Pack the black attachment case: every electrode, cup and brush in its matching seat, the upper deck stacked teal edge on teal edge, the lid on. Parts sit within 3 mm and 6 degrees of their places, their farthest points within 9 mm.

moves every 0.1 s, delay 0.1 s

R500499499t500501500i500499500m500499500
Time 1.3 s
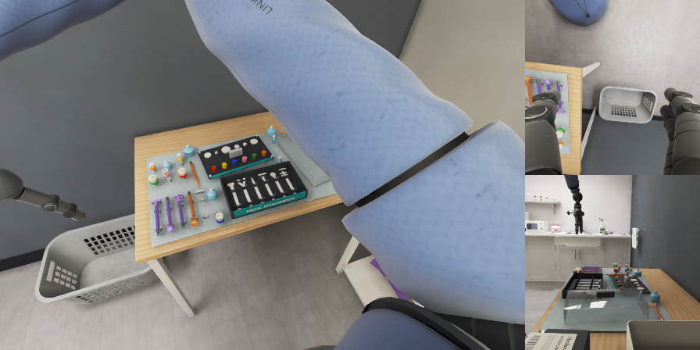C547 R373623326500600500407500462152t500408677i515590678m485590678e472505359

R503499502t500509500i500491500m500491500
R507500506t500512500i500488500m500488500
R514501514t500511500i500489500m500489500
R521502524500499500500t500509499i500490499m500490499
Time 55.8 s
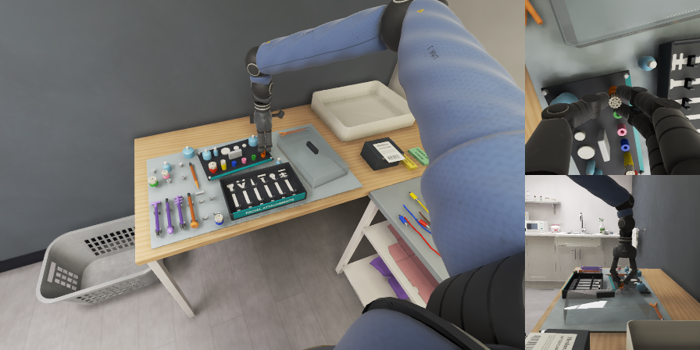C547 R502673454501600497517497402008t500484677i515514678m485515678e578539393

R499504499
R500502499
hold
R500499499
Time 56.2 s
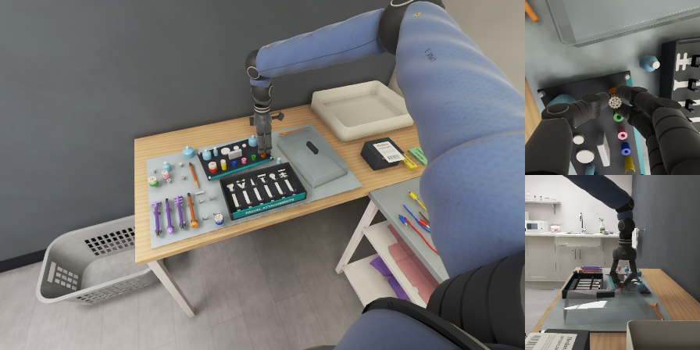C547 R502675454501600497517497402008t500484677i515514678m485515678e578541393

hold
hold
Rt500504499i500496499
Rt500501500i500499500m500499500
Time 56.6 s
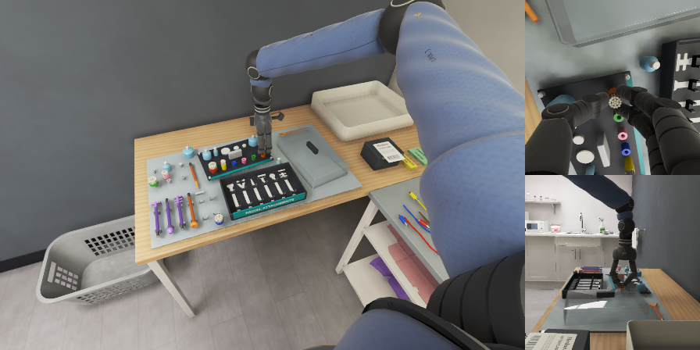C547 R502675454501600497517497402008t500484677i515514678m485515678e578541393

Rt500499500i500501500m500501500
Rt500498500i500502500m500502500
Rt500497500i500503500m500504500
Rt500497500i500503500
Rm500503500
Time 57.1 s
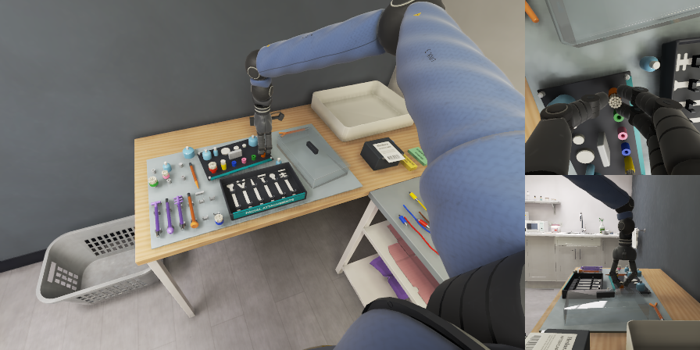C547 R502675454501600497517497402012t500482677i515516679m485517678e578541393

R499498498i500502500
R499497498m500500499
R499491499m500499500
R500484499i500500499
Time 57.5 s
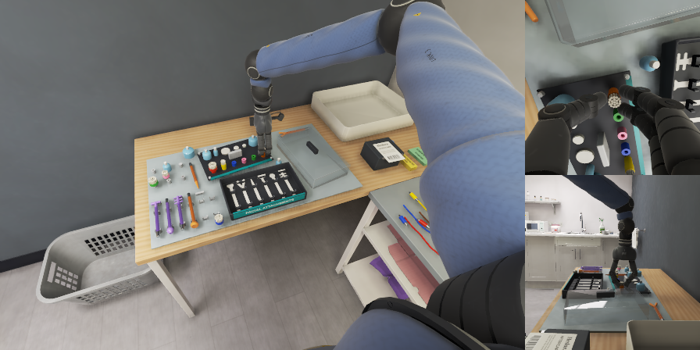C547 R502675454501600497517497402016t500480677i515519679m485519678e578541393

R499476498
R496473497
R487479494
R475489490
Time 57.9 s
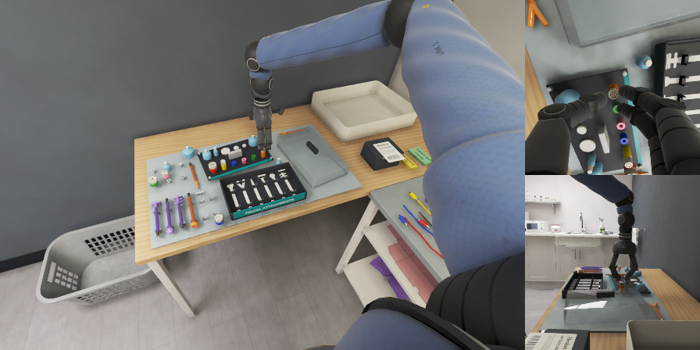C547 R502668454501600497517497402016t500480677i515519678m485518678e579537392

R460496484
R448498480500499500500e464503505
R441498476e457503505
R440498476e456505504
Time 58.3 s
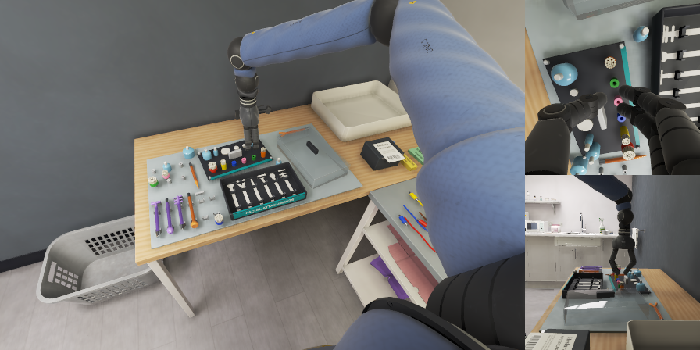C547 R487665448501600497518497402016t500480677i515519678m485518678e570536394

R440498476e456505502
R440499476501499501500
R440499475
R440498476
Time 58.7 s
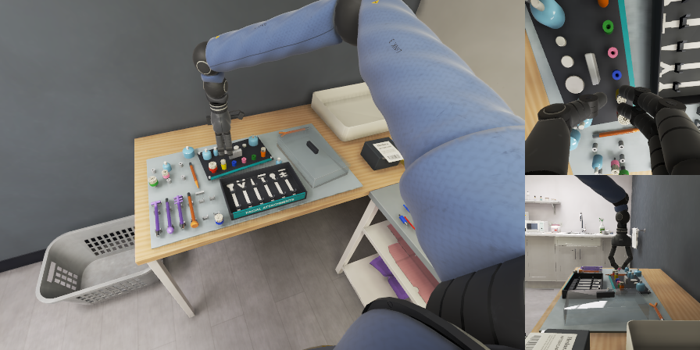C547 R462664439501600498518498402016t500480677i515519678m485518678e552536395

R439499476
R439499476501499500500e448507494
R439498476e446504491
R440498476
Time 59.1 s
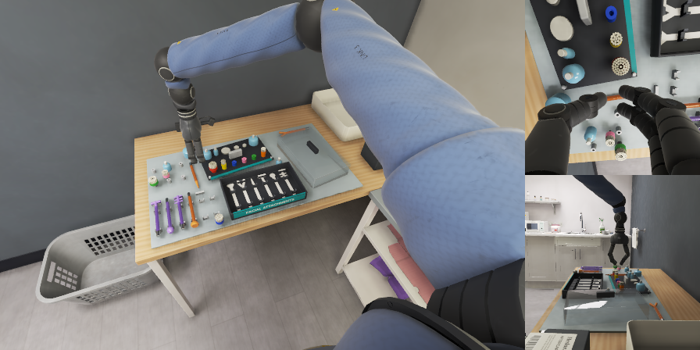C547 R437665429501600498519498402016t500480677i515519678m485518678e532539393

R440499476
R441499476501499501500
R445503478
R452508480
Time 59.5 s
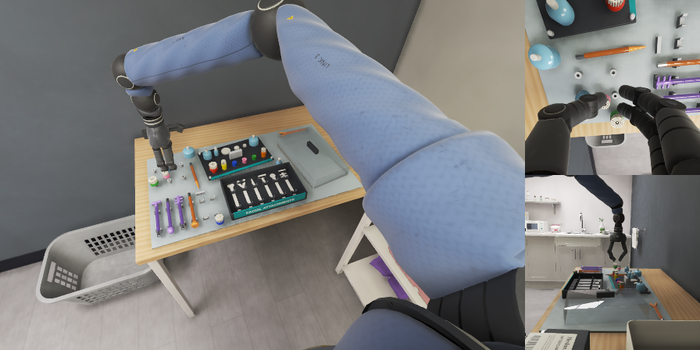C547 R415664421501600498520498402016t500480677i515519678m485518678e510541388

R465512485
R479512491
R491506496
hold
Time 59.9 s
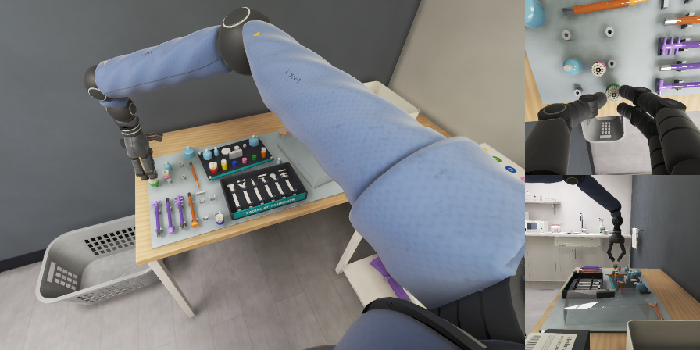C547 R398669414501600499521499402016t500480677i515519678m485518678e496547383

R500499499
hold
R499500498t500496500i500503501m500504500
R500504498t500491500i500509501m500509500
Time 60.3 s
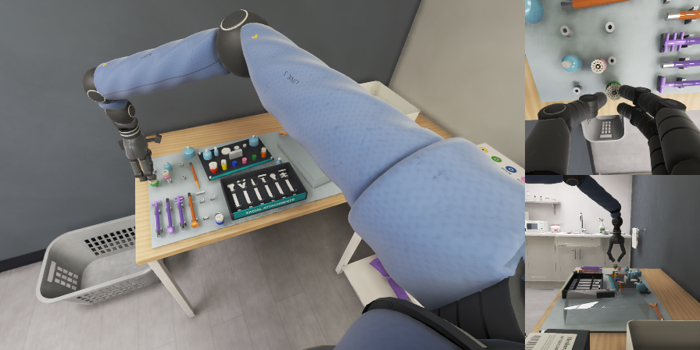C547 R396670414500600499521499402016t500480677i515519678m485518678e495547383

R501509498i500508500
R501512499501500500500
R500513499
R500511499
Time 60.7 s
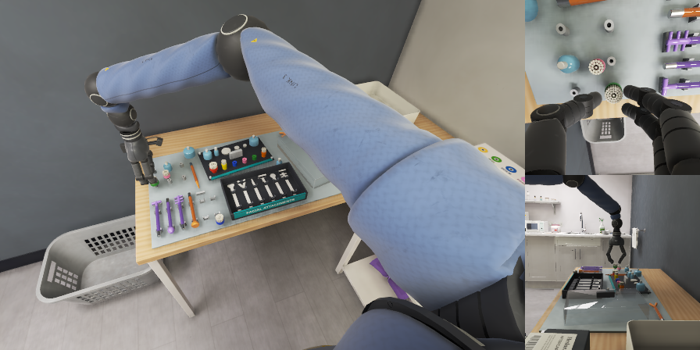C547 R397674414500600499521499402032t500472677i515526678m485526678e495549383

R500509499i500501500
R499506499
R499504498
hold
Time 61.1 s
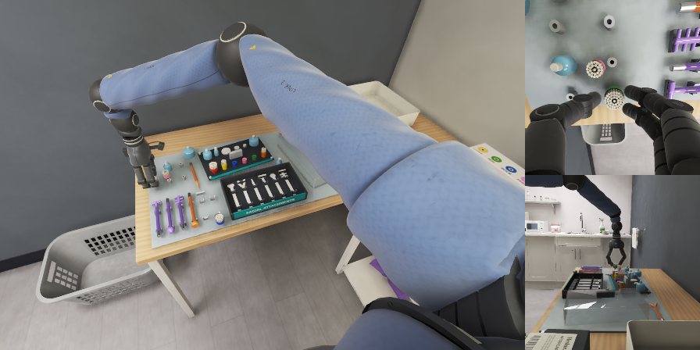C547 R397678414500600500521500402033t500471677i515527678m485527678e494552382

hold
R500499499
hold
Rt500505500i500496500m500495500
Rt500506500i500495500
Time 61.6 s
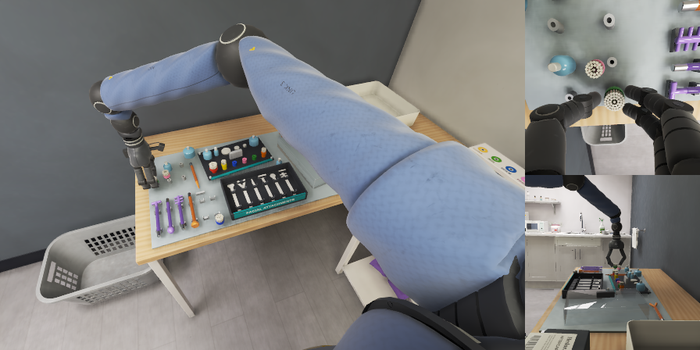C547 R396679414500600500521500402033t500471677i515527678m485527678e494553382

Rt500506500i500495500m500494500
Rt500506500i500495500m500494500
Rt500501500i500499500m500494500
Rt500503498i500499499m500498499
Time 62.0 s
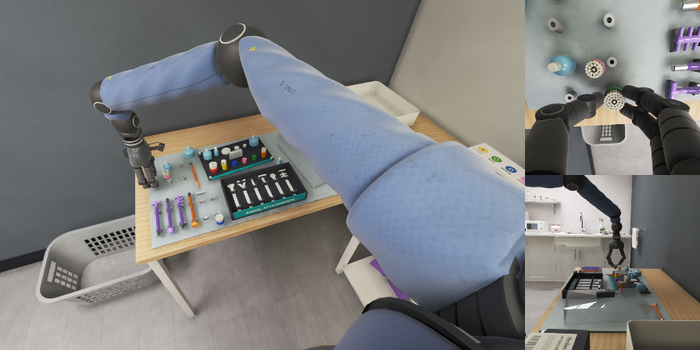C547 R396679414500600500521500402023t500477677i515523678m485522679e494553382

Rt500506497i500496498m500497498
Ri500497499
R500497498t500504499
R500492498t500504499
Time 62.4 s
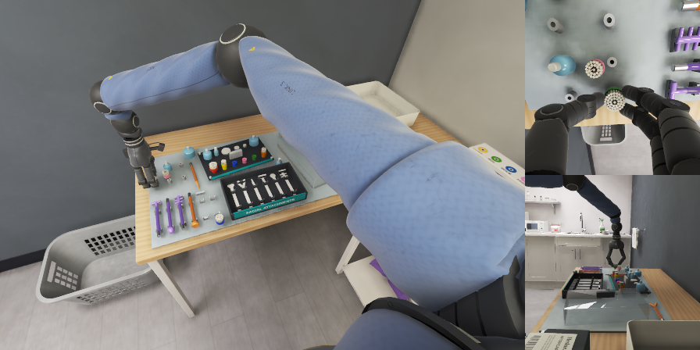C547 R396679414500600500521500402022t500478676i515523678m485521678e494553382

R500484499
R504473501
R509464503
R522466507
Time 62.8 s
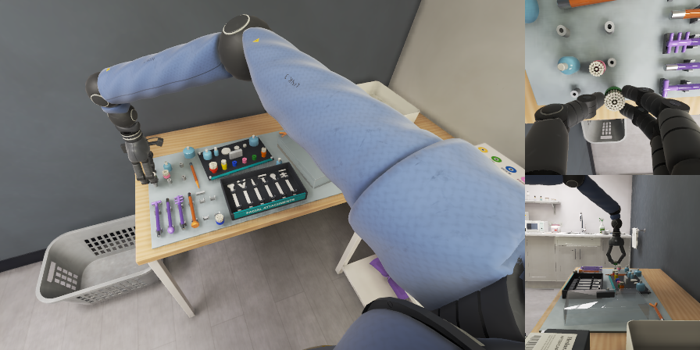C547 R397673414500600500521500402022t500478677i515523678m485521678e496549383

R534476511t500505499
R547488517i500496499m500496499
R554495519499501500500e546495515
R558499520t500505498e550496514
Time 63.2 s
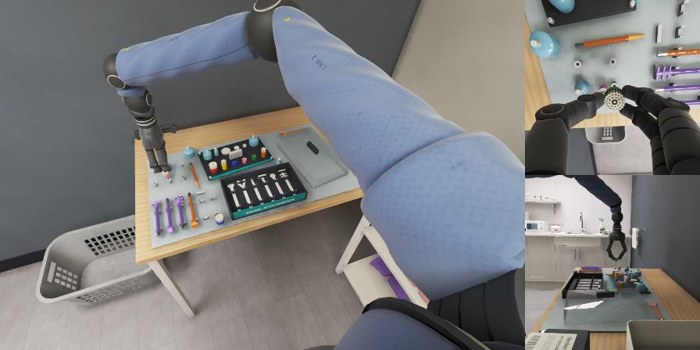C547 R413663420500600500520501402022t500478677i515523678m485521678e510542388

R558498521e550497512
R558499520e547496509
R559499520500501499500
R559499520
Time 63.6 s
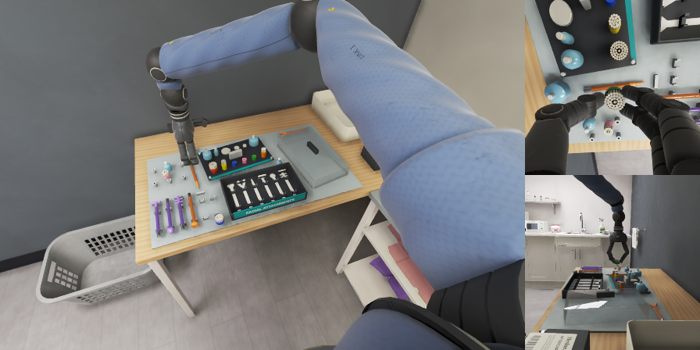C547 R437663429499600500520500402022t500478677i515523678m485522678e532538393

R558498521
R558499521
R558499521500501500500
R558498520e543498499
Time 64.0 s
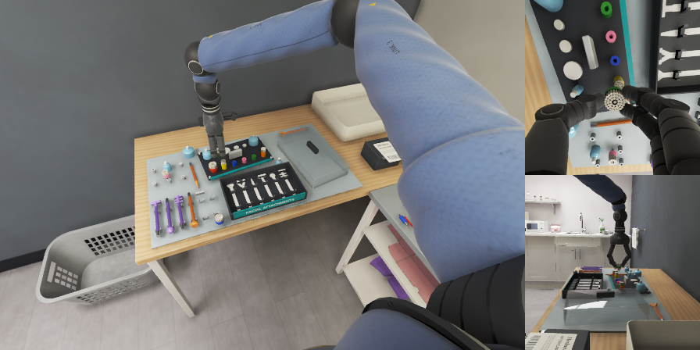C547 R459663437500600500519500402022t500478676i515523678m485522678e553537395

R557499519500501499500e538499498
R552504518e534501497
R546511515e527509498
R532512511e517510499
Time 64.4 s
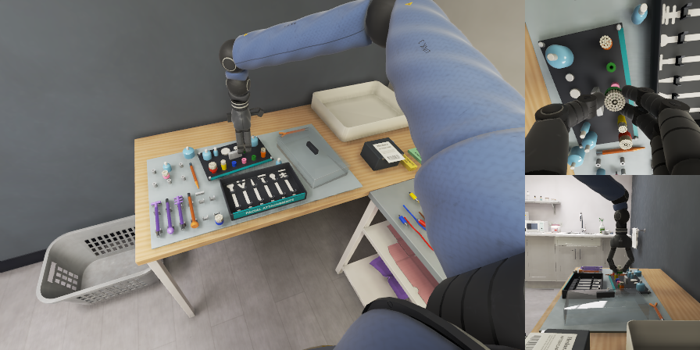C547 R485665446500600500518500402022t500478676i515523678m485522678e570537394

R520512507e510508499
R509507502
hold
hold
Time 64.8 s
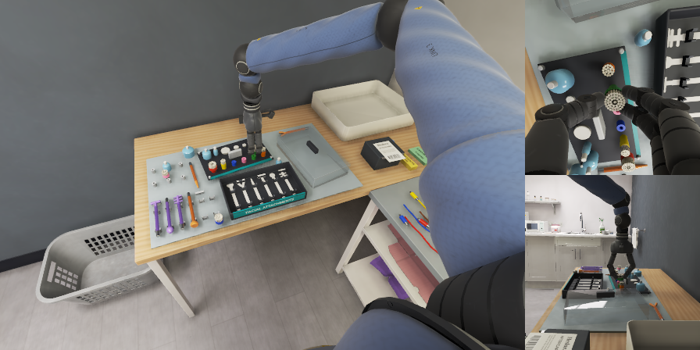C547 R492668449500600500518500402022t500478676i515523678m485522678e576538393

hold
R499502499500501500500
R498505500499501500500
R498507499
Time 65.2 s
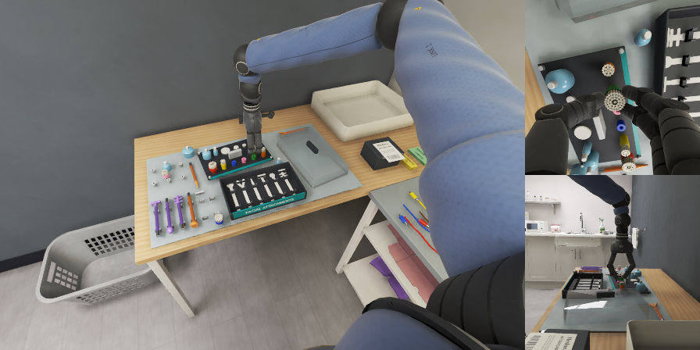C547 R492669449500600500517500401022t500478676i515523678m485522678e576539393

R499507499
R500506499
R500505499
R500504498
